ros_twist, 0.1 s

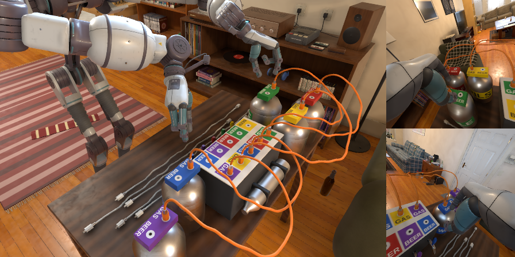R 835 -136 281, 30 -9 -95, 48 -84 24, 24, tips 21 27 153, 22 89 155, 9 54 93. L 860 315 315, 28 -4 -96, -78 -59 -20, 24, tips 21 -27 153, 22 -89 155, 9 -54 92. Base. Camera 1249 -584 781, -51 59 -63, 76 65 -1

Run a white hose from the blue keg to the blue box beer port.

right_twist: {linear: {x: -0.094, y: -0.097, z: -0.034}, angular: {x: -0.49, y: 0.41, z: 0.34}}
right_gripper: {position: 0.024}
right_thumb: {thumb_x: 0.000, thumb_y: 0.000, thumb_z: 0.000}
right_index: {index_x: 0.000, index_y: 0.000, index_z: 0.000}
right_middle: {middle_x: 0.000, middle_y: 0.000, middle_z: 0.000}
left_twist: {linear: {x: -0.116, y: 0.020, z: -0.063}, angular: {x: 0.57, y: 0.24, z: -0.22}}
left_gripper: {position: 0.024}
left_thumb: {thumb_x: 0.000, thumb_y: 0.000, thumb_z: 0.000}
left_index: {index_x: 0.000, index_y: 0.000, index_z: 0.000}
left_middle: {middle_x: 0.000, middle_y: 0.000, middle_z: 0.000}
cmd_vel: {linear: {x: 0.000, y: 0.000}, angular: {z: 0.00}}
